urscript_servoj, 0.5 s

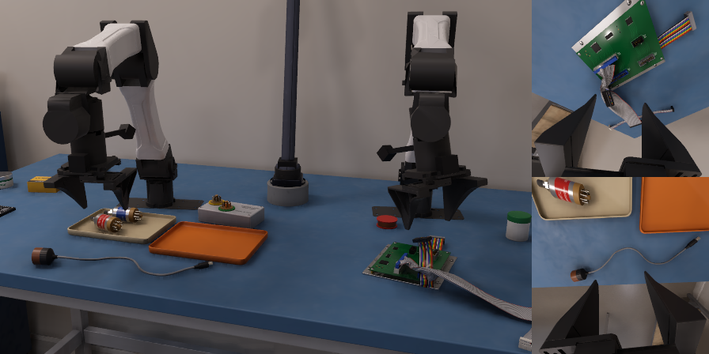R joints 0 25 75 80 90 2, 397 -295 117, 0 1 -100, 2 100 1, 75. L joints 6 14 92 67 100 29, 388 274 107, 15 16 -98, -41 91 9, 75. Camera 1379 124 467, -95 -12 -28, -13 99 -1
servoj([0.0071, 0.4315, 1.3154, 1.3996, 1.5651, 0.0290]) # right
rq_move(0) # right
servoj([0.1076, 0.2370, 1.6004, 1.1712, 1.7506, 0.5059]) # left
rq_move(0) # left

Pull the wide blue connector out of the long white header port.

servoj([0.2053, 0.1577, 1.7180, 1.1159, 1.9056, 0.9110]) # left
